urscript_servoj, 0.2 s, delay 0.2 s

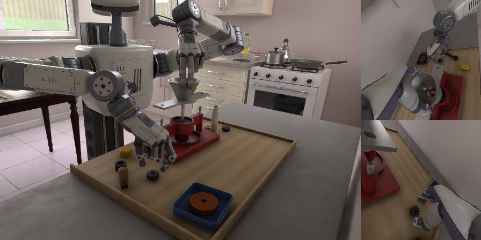R joints 111 61 -110 108 90 -50 16, 561 -229 888, -1 1 -100, 84 54 0, 41, tips 15 19 124, 23 75 126, 6 74 125, -10 40 66, -21 39 60. L joints 112 25 -77 108 89 -81 50, 462 -27 1061, 0 0 -100, -80 60 0, 89, tips 14 3 124, 24 -102 126, 7 -99 125, -10 -43 56, -22 -41 51. Torso joints 544. Base. Camera 1004 -589 1210, -66 67 -34, 70 71 3
servoj([1.9447, 1.0563, -1.9249, 1.8846, 1.5756, -0.8655, 0.2832]) # right
rq_move(146) # right
set_thumb([0.015, 0.019, 0.124]) # right
set_index([0.023, 0.075, 0.126]) # right
set_middle([0.006, 0.074, 0.125]) # right
set_ring([-0.010, 0.040, 0.066]) # right
set_little([-0.021, 0.039, 0.060]) # right
servoj([1.9609, 0.4447, -1.3390, 1.8799, 1.5506, -1.4071, 0.8680]) # left
rq_move(20) # left
set_thumb([0.014, 0.003, 0.124]) # left
set_index([0.024, -0.102, 0.126]) # left
set_middle([0.007, -0.099, 0.125]) # left
set_ring([-0.010, -0.043, 0.056]) # left
set_little([-0.022, -0.041, 0.051]) # left
set_torso([0.544])
set_base([0.000, 0.000, 0.0000])

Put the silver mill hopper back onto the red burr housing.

set_thumb([0.015, 0.019, 0.125]) # right
set_middle([0.006, 0.075, 0.125]) # right
servoj([1.9103, 0.4594, -1.3687, 1.9385, 1.4872, -1.3724, 0.9041]) # left
rq_move(59) # left
set_thumb([0.015, -0.022, 0.125]) # left
set_index([0.024, -0.088, 0.129]) # left
set_middle([0.006, -0.088, 0.125]) # left
set_little([-0.021, -0.041, 0.051]) # left
